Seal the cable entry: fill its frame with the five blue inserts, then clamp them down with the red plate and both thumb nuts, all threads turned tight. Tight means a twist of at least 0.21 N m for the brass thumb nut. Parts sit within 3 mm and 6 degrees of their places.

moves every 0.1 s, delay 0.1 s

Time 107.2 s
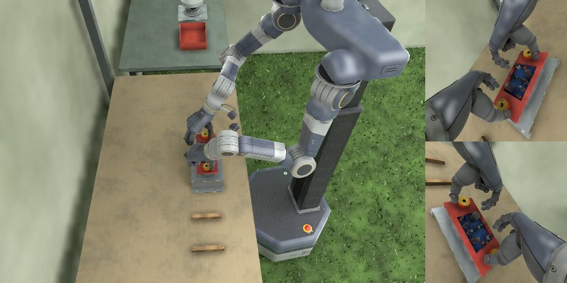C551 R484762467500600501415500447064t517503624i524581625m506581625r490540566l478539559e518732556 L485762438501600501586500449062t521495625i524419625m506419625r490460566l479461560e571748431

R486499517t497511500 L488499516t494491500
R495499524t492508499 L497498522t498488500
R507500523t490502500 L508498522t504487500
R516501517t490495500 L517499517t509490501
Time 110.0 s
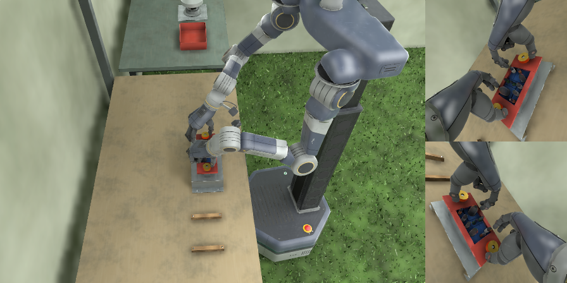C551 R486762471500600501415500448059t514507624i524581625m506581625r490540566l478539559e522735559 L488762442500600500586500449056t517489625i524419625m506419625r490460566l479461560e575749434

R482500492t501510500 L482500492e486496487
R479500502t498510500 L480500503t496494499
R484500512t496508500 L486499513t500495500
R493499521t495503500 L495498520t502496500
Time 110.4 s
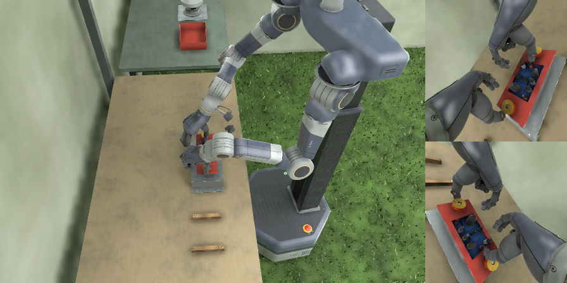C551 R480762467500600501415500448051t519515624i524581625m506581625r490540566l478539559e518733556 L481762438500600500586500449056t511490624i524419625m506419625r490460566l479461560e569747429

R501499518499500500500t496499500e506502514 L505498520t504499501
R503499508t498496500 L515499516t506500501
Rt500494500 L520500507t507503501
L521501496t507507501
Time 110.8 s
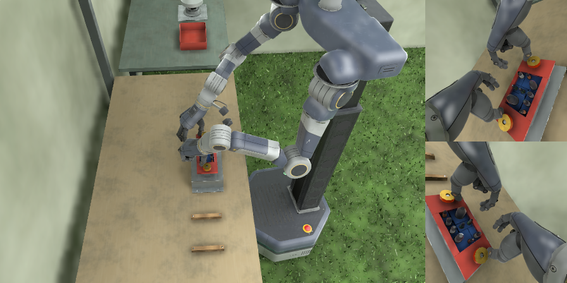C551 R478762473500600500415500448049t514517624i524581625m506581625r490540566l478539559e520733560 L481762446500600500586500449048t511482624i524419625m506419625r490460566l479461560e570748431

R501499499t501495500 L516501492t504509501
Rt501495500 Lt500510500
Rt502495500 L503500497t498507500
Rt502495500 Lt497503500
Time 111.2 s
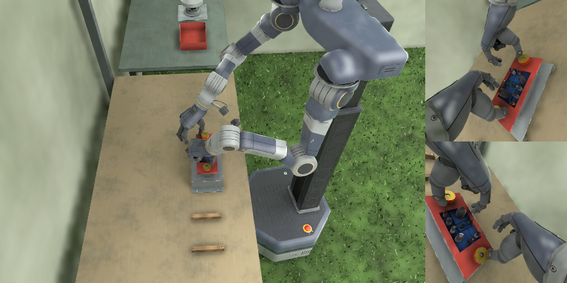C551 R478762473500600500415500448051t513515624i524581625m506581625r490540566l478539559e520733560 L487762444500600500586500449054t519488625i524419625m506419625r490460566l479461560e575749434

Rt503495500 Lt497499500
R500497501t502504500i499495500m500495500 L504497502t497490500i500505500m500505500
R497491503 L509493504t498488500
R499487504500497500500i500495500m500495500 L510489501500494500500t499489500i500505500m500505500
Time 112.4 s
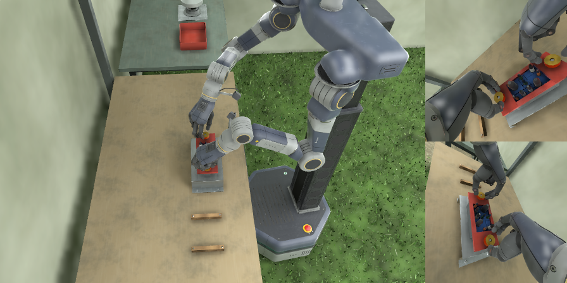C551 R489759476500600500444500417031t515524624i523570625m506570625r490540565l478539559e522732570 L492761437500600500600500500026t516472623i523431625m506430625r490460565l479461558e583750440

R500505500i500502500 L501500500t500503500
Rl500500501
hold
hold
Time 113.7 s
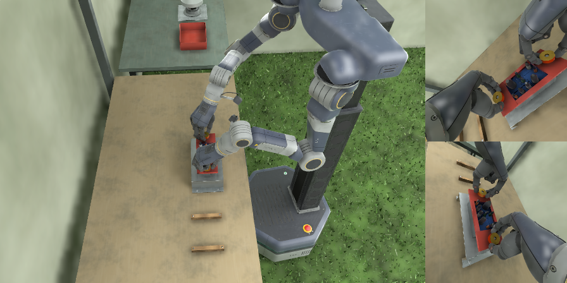C551 R490763476500600500435500424021t514530624i524566625m506565625r490540564l479539559e526735569 L492762437500600500599500486021t515471624i524435625m506435625r490460564l479461558e583750440

R508499503501546500500i497482494m500483493r500500497e507512469 L508500497500546500500i498519494m499517493r500500497l501499497
R508500501501550500500t507528488m500482492r500500497l501501497e499506460 L506500496500550499500t503473489i498521493
R507500500501551500500i497480493m500480491r500500497e491500455 L505500495500550499500m500519492r500500497l500500498
R507500499500547499500r500500497l500500498e488496456 L504499495500546500500r500499497l500500498
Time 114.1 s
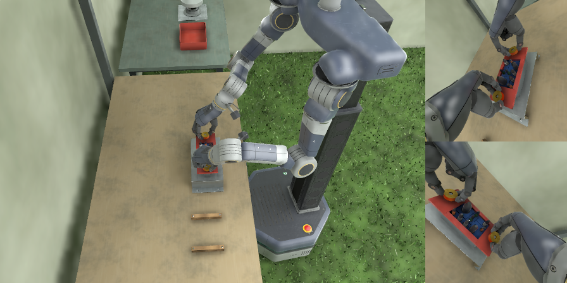C551 R491763476500600500401500483019t513533623i525568626m507567626r490540561l479540555e529740556 L492762436500600500567501426020t516468623i525433626m505434625r490460561l479460555e574748432

R507499498500539499500t507526489i496479493l500500498e490493461 L503499495499539500500
R507499498501523500500r500501497l500500498 L504499495499523499500t502474490r500499498l500499498
R507499499501508500500
Rt509527489m497479491l500501498 Li496522492r500499498l500499498
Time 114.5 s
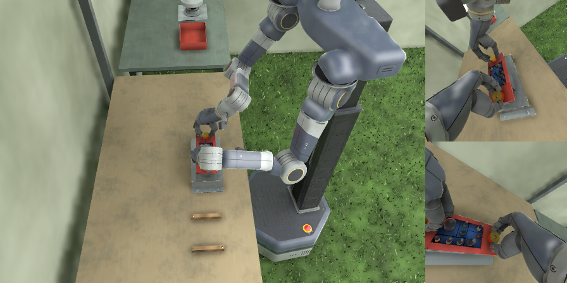C551 R491763475499600499404499529019t512533623i525567626m508568626r491541558l479540553e525738541 L491762436500600501526501404020t516468623i525433626m505434626r490459558l479460553e563744423

L504499496499500500500
Rt510526489r499501499
Rt508520493i496484495m500484494 Lt502480493i497516495m500515494r500499500
R502499500t502507498i499494498m501495498r500501500 L503499500t501493498i499506499m500505498r499500500
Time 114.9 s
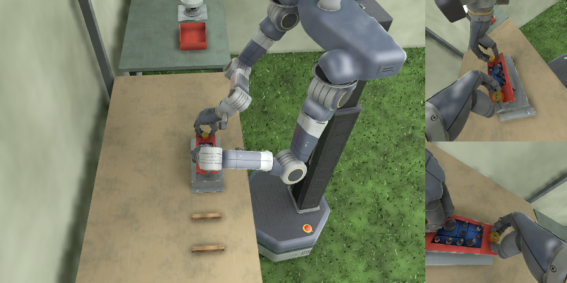C551 R491762475499600499404499530019t513533623i525568626m505567626r490541556l478541551e525738541 L492762436500600501526501403020t515468623i525433626m505434626r490458556l478459551e563744422

R497498501t499499500i500501500m501501500r501499501 L501498504t500501500i500499500m500499500r500500501
Rt499498500i500502500m500503500 L501498504t500501500i500497500m500498500
R498498500500497499500t500498499i500504500m500504500 L501498502500497500500t500501499i500496500m500496500
R498499501500480499500t501497500i500504500m500504500 L500499502500479500500t501502500i500495500m500496500
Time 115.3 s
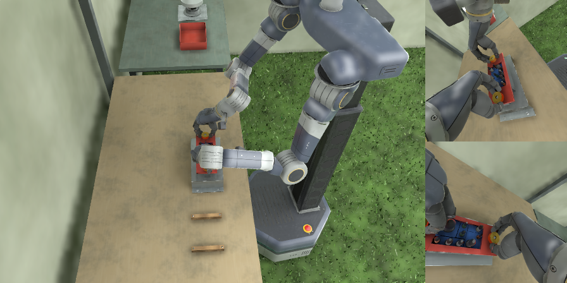C551 R490762475500600500404500529024t512530624i525569626m506570626r491541557l478541551e524738541 L492762437500600500527500404026t514472624i525432626m505431626r490458557l478459551e563743422

R499499502500461500500t502492500m500504500r499499502l501498502e507506536 L499500502500460499500t501506500m501495500r500502503l501502502
R501499502499450500500t503492501i499501500m500501500r499501505l500498505 L501499502499451499500t501507501i499498500m501498500r500503504l500502505
R502499501499447500500r499500505e509501544 L501499502499447500500t500505500r500501506
R502499501499447500500t501498501r500499504 L501499501499446501500t500502500l500500503
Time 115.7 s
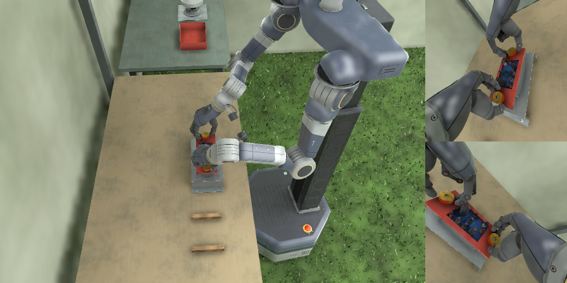C551 R490762475501600500405501469036t514522624i525573626m507573626r490541560l479539554e527740554 L492762437501600500577499437036t515478624i524428626m506427626r491461560l478461554e572748430

R500499501499450501500t500501500i499499500r500499503l500500502e493487535 L500499500500450501500r500500503l501500502
R500499500499469501500 L500499500500470501500t500499500r500500502
R500500500t500501500r500500502l501500502 Ll500500502
L501500500500499500500r499500502l500500502
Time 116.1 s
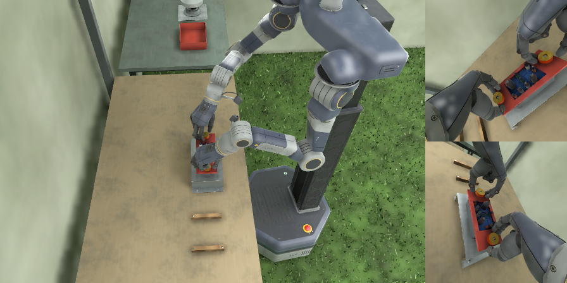C551 R490762476499600500437499422035t515522624i524572626m507572626r490540564l478539557e526736568 L491762437499600500599501489036t515478624i524428626m506427626r491460564l479461557e583750440

Rr500501502l501500502 Lm500501499r499499501
Ll500500502
Rl500500501 Li500501500l500500501
hold
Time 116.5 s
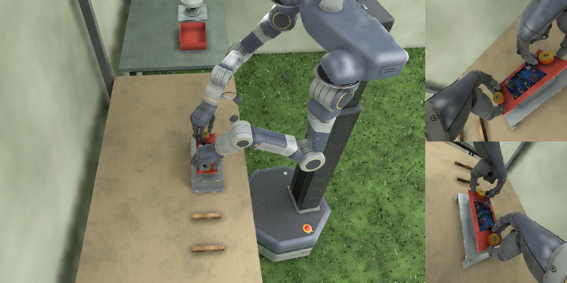C551 R490762476500600500437500422035t515522625i524572626m507572626r490540566l479539559e526736568 L492762437500600500599500489035t515478624i524428626m506428625r490460566l479461559e583750440

Rt500505500i500494500m500494500 Lt500496500i500507499m500504500
R501500500 L500500500
R501500500501499500500t500505500i500494500m500494500 L501501500i500506499m500504500
R501501500t500505500i500494500m500494500 Lt500497500i500504500m500504500
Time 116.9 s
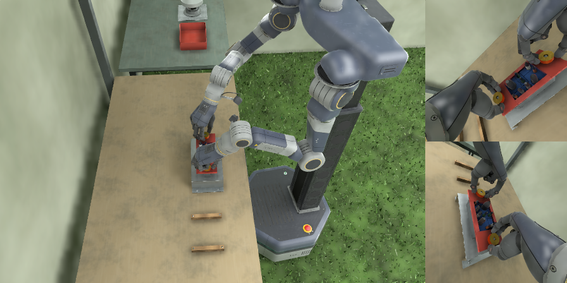C551 R490762476500600500437500422026t515526625i524567626m506567626r490540566l479539559e526736568 L491762437500600500599500489027t515475624i524434625m506432625r490459566l478461560e583750440

R501501501500500500500t500505500i500499500m500499500 Lt500497500i500503500m500504500
Rt501507498i499496498m500496498r500500499 L501500500t500497500i500498500m500499500
R502500501500507500500t502519493i498490496m499490495r500500497l500501498 L502500500499507499500t499500500i499500500m500501500
R503500502500519500500t503530488i498483494m499484493l501500497 L504500500499519499500t501489497i499506499m500506498r500500499l500500499
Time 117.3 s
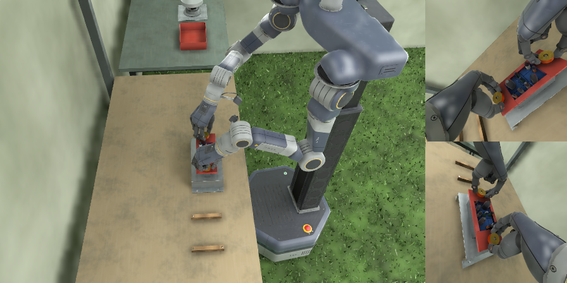C551 R490762476500600500437500423023t515528624i524566626m507566626r490540566l479539559e526736568 L491762437500600500599500488025t515473624i524434625m506433625r490459566l478461560e583750440

R505500502500532500500t504531487i498482494m499482492r500500497l501500497 L505500498500532500500t502477492i498514496m500513495r500500497l501500497
R507500503500543500500i497481494r500500497l501501498e507510472 L506500496501542500500t503469488i498518494m499517493
R508500502501549499500t508528489r500500497l501500498e497504464 L506500495500548500500t502472488i497519493r500500497l501499497
R508500500501551499500t511526490i495480493m499481492r500500497l500500498e490498456 L504500495500550500500t501474489m499518492r500500497l501499498
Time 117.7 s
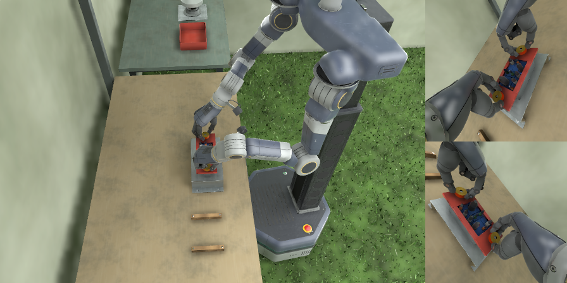C551 R490763476500600499406500465018t509534622i526566626m506567626r490540562l479540556e530740560 L492762437500600500580500439020t517468623i525434626m506433625r490460563l479461557e577749435

R508499499501549500500t513524490m499479491r500500497l500500498e487494454 L503499495500548500500l501499498e466485465
R507499498501544500500e489492457 L502499495500543500500i497520493r500500497l500500498
R507499497500532499500t517523490r500501497l500501498e493493467 L502499495500531499500l500500498
R507498498501515499500 L503499496500515499500
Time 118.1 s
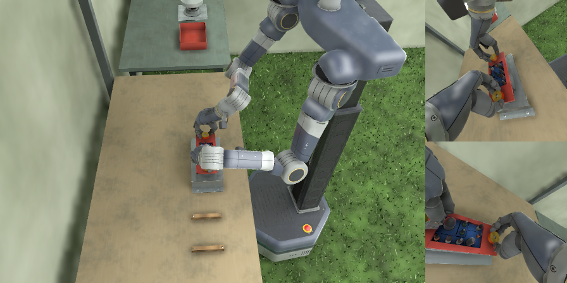C551 R491763476499600499405500532014t505536621i527566626m507566625r490540559l479540554e525739542 L491762436500600500524501403019t520467623i524433626m505433625r490460560l479460554e564744423

R508498498501504499500t521522490l500501498 Lt496476490i497522493r500499497l500499498
R507498495t519522490i494475490m499485493r499501499
Lt494475490m501516493
R502498493t508511497i496486496m500498499 L503499498t497487496i499511497m501508497r500500501
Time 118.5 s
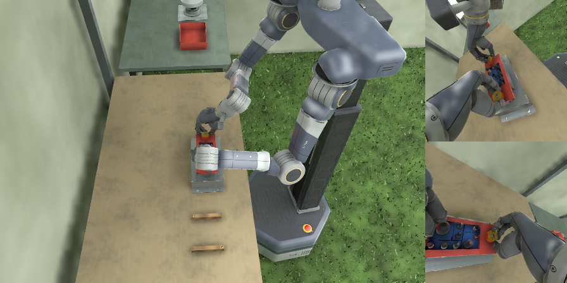C551 R491763477500600500408500540010t511537621i527568626m506556622r490542557l478541551e525738539 L491762436500600500517500401019t520468623i523433626m505434625r490459557l478459552e561742420

R498497493t498500500i499499500m501505502r501499500l500500501 L502498503t501500500i501500500m500501500l500501501
R496497494t499498500i500501500m501507502 L501498505t500501500i500498500m500498500
R496497494t499497500i500502500m501509502 Lt501501499i500496500m500497500
Rt500496500i500503500m501509502 L500500501500488500500t500501499i500495500m500496500
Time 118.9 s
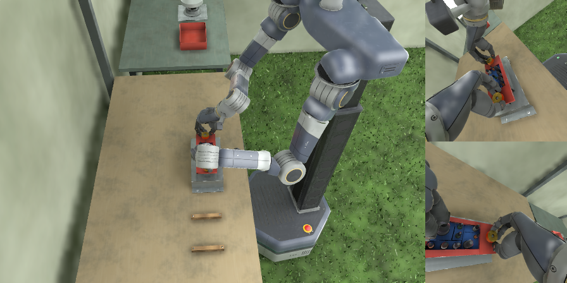C551 R491763477501600501408500540013t508536622i527571626m506558623r491541557l478541552e525738538 L492762437500600500517500401024t520471624i524432626m505434625r490459558l478460553e560742421

Rt502490501i499505499m501514502r500500502l500500501 L499501501499467500500t499505500i500496500m500494500r500500502l501500502
Rt504490502i498503499m501516503r499499504l501498503 L499500500500458500500t496506501m501493501r500500503
Rt505492502i498500499m501516503l500499503 L500500499500462500500t495507501m501498500r500500504l500500502
R500499499500500500500t504495502i498498500m500504501r499500506l501498503 L501500499500468500500t496503500r500500504l500500502
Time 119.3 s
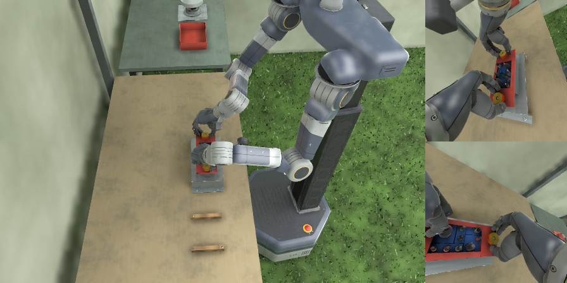C551 R490762475500600500408500539032t511526623i525575625m506572625r490540560l479540554e524737538 L491762437500600500560500420034t518476624i524428626m505427625r490459561l479460554e568746427

Ri499498500m500498500r500501504l501499503 L502499501500471501500t498501500
R502499501r500501503 L502499502499465500500r500500502l500500502
Rt501499500i500499500r500500502l500500502 L501499502499453499500r500500502
R501500501r500500502 L501499501500459500500l500500502
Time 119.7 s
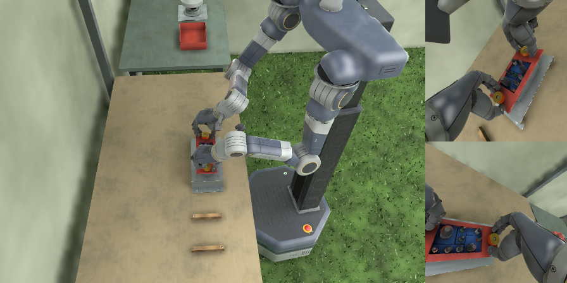C551 R490762475500600500408500540035t514522625i524573625m506573625r490541564l479539558e524737538 L491762437501600500593499462036t515479624i524428626m506428625r490459564l478460557e578749435

Rl500500501 L501499501500480501500
Rl500500501
Lr500501501l501500501
hold
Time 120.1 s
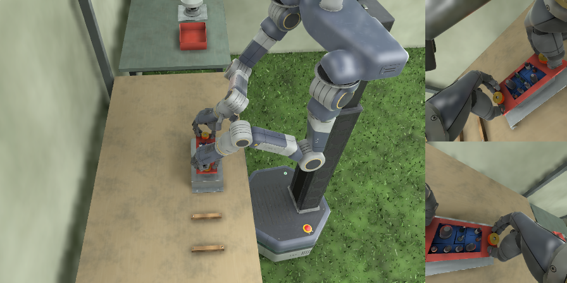C551 R490762475500600500408500540035t515522624i524572625m507572625r490540566l479539559e524737538 L492762437500600500599500490036t515479624i524428626m506428625r490459566l478460558e583750440

hold
L501499501l500501501
hold
L501500501
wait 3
Lt500495500i500506499m500505500
hold
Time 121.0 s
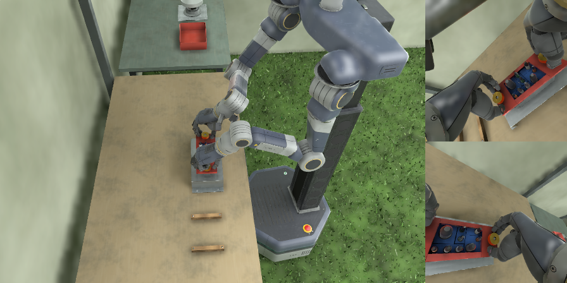C551 R490762475500600500408500540035t515522624i524572625m507572625r490540566l479539559e524737538 L492762437500600500599500489036t515479624i524428626m506428625r490460566l479461560e583750440

L501500501i500506500m500505500
Lt500496500i500504500m500505500
Lt500496500i500504500m500499500
L502500500500502500500i500501500
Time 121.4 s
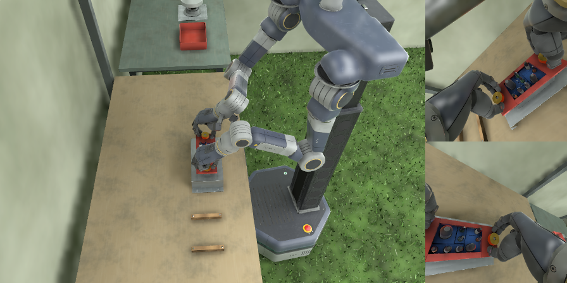C551 R490762475500600500408500540035t515522624i524572625m507572625r490540566l479539559e524737538 L491762437500600500599500489025t515473624i524434625m506432625r490460566l479461560e583750440

L503500500500512500500t500495498i499503499m500504498r500500499
L504500499500525500500t501484495i498509497m500512496r500500497l500500498
L505500497500537500500t502479493i498513496m500515495l501500497
L506500495500546500500t501478492i498515495m500516494r500500497
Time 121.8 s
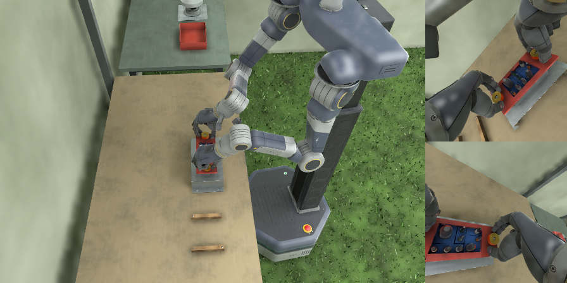C551 R490762476500600500408500540035t515522624i524572625m507572625r490540566l479539559e524737538 L492762437500600500595500470021t516469623i524434625m506432625r490460565l479461559e581750438

L505500495500550500500t498477491i498518494m500516494r500500497l501499497
L504500496500551500500t495476490i497522493m500518493r500500497
L504499496500547499500t492477490i497523492m500517493r500500497l500500498
L504499496500540499500t489477490i498523492r500500497l500500498
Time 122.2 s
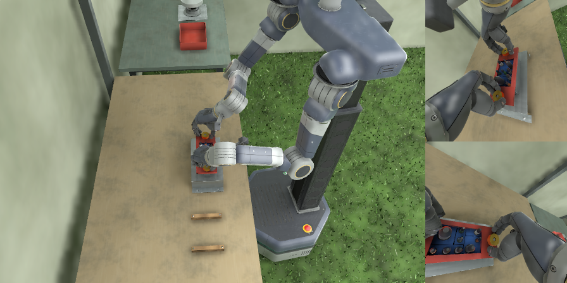C551 R489762476501600500408501540035t515522624i524572625m507572625r490540566l479539559e524737538 L491762436499600500552500415018t525466623i523432626m505435625r490460561l479460555e568747428

L504499496500524499500t487478490i499524491m501515493l500500498
L504499496500509499500t485479491i498521493r500499497l500499498
Lt483480491l500499498
hold
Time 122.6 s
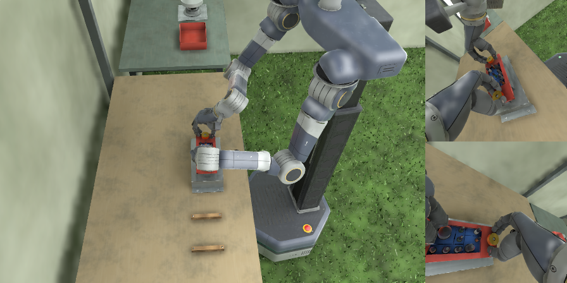C551 R490762476501600500408501540035t515522624i524572625m507572625r490540566l479539559e524737538 L491762436499600501518501402014t527463622i525434625m504434625r490460558l479460553e561743422

Rt500496500i500504500m500504500 L504499497t489485494i497515495m501512495
Rt500488500i500512500m500512500 L503499501t495495499i499505499m501504499
R502499498 L501499505t500501500i500499500m500499500r500500501l500500501e497498496
R502499499500500501500 L501499505t500502500i500497500m501498500
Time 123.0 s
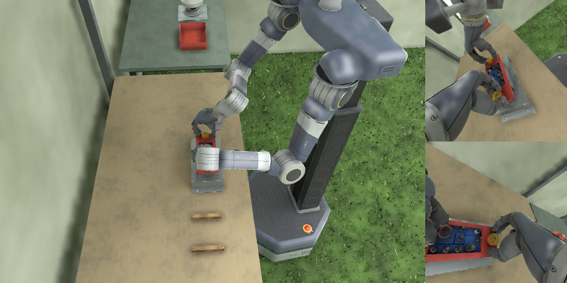C551 R490762476501600500408501540044t515517625i524577626m507577625r490540566l479539559e524737538 L492762436499600501518501402015t527464622i526435625m503434625r491460557l479459552e561743422

R501498500 L501498503t500502499i500495500m500497500
R500493502 L500493503t500503500i500495500m500496500
R500487500499500500500e507503492 L500488502t494516501i499489500m501486500r500500503l500500502
R501484498e527513483 L500486501t490525502i499485500m502479500r500500504l500500503
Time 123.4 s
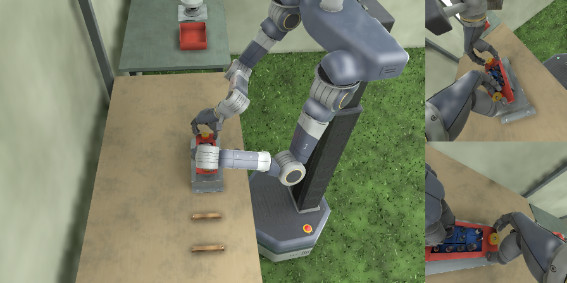C551 R490761475500600500408500539059t515510624i524584625m507584625r490540566l479539559e523737537 L492761437500600500517500401022t527468622i525430625m503431625r491460558l478459553e560742421

R498482504501501502500e537516479 L501480497499500503500t491520502i499488500m502487500l500500503
R492474514502503506500e535512480 L500468490497500510500t494510501m502496500l500500503e497495490
R486466521503504510500e526507482 L499458484494500516500t497502500i499498500r500500502e501492478
R478466530504507515500e515504493 L497455475491499524500t498500500e510493475
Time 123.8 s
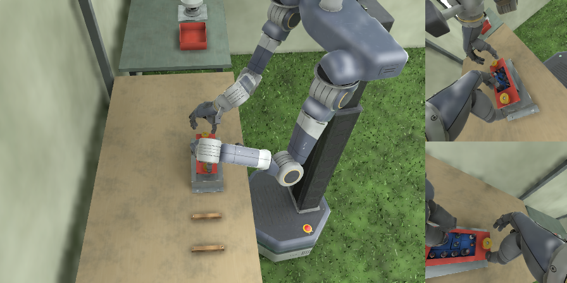C551 R488752477496600501409496541059t515510624i524584625m507584625r490540566l479539559e537742529 L491751435493600498517500401060t517490625i524416626m506414625r491460562l478459556e558740418

R469469539504510520500e506504507 L495455466489499533500r500500502l500500501
R465473544503511523500 L494459463489500536500r499500503l501502502
R464476545503511525500 L494466465489500533500
R464477545502511525500 L496476474491500525500l500501501
